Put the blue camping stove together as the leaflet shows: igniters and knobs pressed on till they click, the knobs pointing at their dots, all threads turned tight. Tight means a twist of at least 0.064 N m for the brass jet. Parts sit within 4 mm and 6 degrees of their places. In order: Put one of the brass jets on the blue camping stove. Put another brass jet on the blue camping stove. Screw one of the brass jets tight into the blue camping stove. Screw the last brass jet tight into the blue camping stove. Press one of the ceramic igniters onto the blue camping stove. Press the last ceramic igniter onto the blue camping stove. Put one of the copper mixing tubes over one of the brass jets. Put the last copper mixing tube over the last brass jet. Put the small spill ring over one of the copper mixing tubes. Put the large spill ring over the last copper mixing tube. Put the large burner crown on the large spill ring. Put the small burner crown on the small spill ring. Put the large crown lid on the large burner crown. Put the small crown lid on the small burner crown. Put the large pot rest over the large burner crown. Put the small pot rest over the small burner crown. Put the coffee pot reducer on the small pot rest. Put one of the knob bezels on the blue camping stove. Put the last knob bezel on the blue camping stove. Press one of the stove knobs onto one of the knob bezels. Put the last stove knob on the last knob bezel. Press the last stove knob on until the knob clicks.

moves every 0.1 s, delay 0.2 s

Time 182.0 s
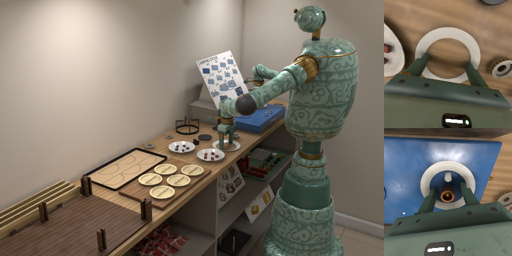C521 R607688849501600500529500596058e676650852 L550703723500600500553499585088e564624656

R501484501 L501485500
R507472506 L501469501
R516468512500500500529e513476521 L503457505
R529474524e528478517 L507450516
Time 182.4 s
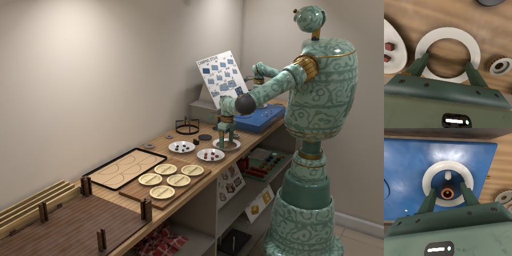C521 R607684849501600500529500596058e676648855 L550699723501600500553500585088e564623655

R540485534e542482510 L511451528
R546494540e549485504 L516462543
R548499541e547489497 L520476553
R548502541e544494491 L522489558
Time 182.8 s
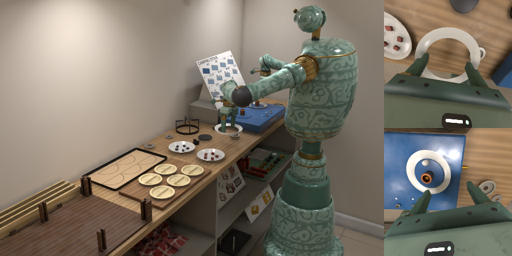C521 R620675860500600500529500596087e687639861 L553680731500600500553500585088e560615658

R547505540e537501486 L522496560
R543517537e526515478 L523499561
R537530532e514526472 L522499561
R526539521e503531470 L521499561
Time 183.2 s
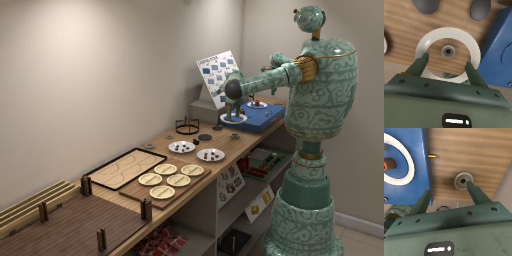C521 R638676877500600499529501596087e705636858 L562676755501600500553500585088e553614681

R515541511e495531472 L522500561
R506533504e492523479 L522500560
R502522500e493515487 L522500559
R500511499 L520499553
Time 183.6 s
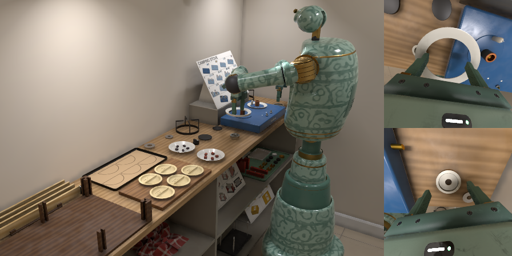C521 R648691885500600499529501596087e708648847 L571676781501600499553500585088e556615707

L517500545
L510503530
L505507516
L501506506
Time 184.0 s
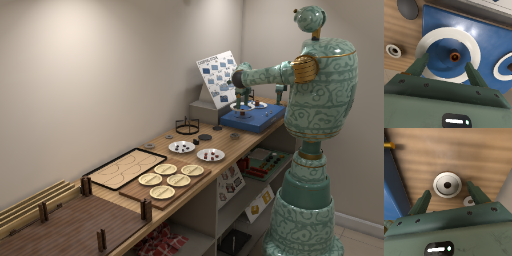C521 R648695885500600500529500596087e706651844 L578676802501600499553500585088e565615729

L500502502
hold
hold
hold
hold
